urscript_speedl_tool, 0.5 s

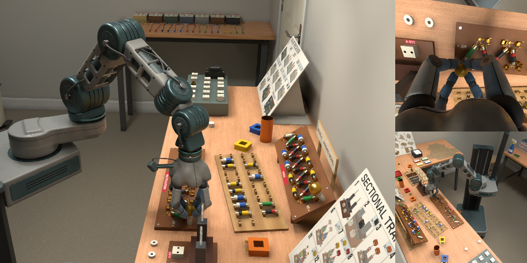R -13 732 1030, 0 100 1, 66 0 75, 26, tips 0 -22 157, 23 0 157, 0 23 157, -22 0 157. Base. Camera 794, 1 44 90, 100 -1 0

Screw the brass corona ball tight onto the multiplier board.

speedl(in_tool([0.001, 0.000, 0.001, 0.01, -0.01, 2.12]), a=5)
rq_move(239)
set_thumb([0.000, 0.006, -0.004])
set_index([-0.011, 0.000, -0.008])
set_middle([0.000, -0.011, -0.008])
set_ring([0.011, 0.000, -0.008])
set_base([0.000, 0.000, 0.000])
